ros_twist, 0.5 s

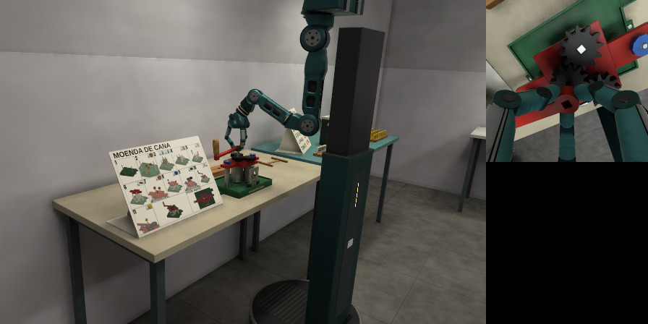R 358 125 195, 0 0 -100, -81 -59 0, 20, tips 0 -18 151, 16 9 150, -17 10 151. Base. Camera -721 1325 576, 63 -73 -27, -75 -66 4

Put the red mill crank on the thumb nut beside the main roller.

twist: {linear: {x: -0.001, y: 0.001, z: -0.054}, angular: {x: 0.00, y: -0.01, z: 0.00}}
gripper: {position: 0.005}
thumb: {thumb_x: 0.000, thumb_y: 0.000, thumb_z: 0.000}
index: {index_x: 0.002, index_y: 0.000, index_z: 0.000}
middle: {middle_x: 0.000, middle_y: 0.000, middle_z: 0.000}
cmd_vel: {linear: {x: 0.000, y: 0.000}, angular: {z: 0.000}}
